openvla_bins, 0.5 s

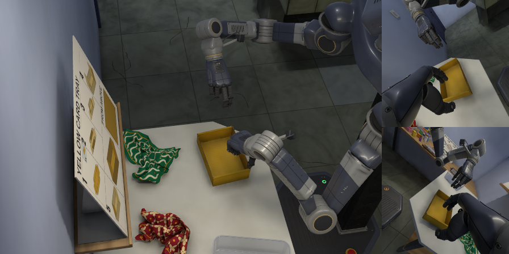R 111 -103 1759, 3 73 68, 26 65 -71, 60, tips 15 9 125, 24 84 125, 6 84 125, -10 40 66, -22 39 60. L 167 91 1619, -2 61 79, 43 72 -54, 60, tips 15 -10 124, 24 -84 126, 7 -85 125, -10 -40 66, -22 -39 59. Base. Camera 1484, 1 -62 -79

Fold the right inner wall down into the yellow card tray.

128 128 128 128 128 128 159 128 128 128 128 128 128 128 128 128 128 128 128 128 128 128 134 131 121 128 128 128 159 128 128 128 128 128 128 128 128 128 128 128 128 128 128 128 128 128 128
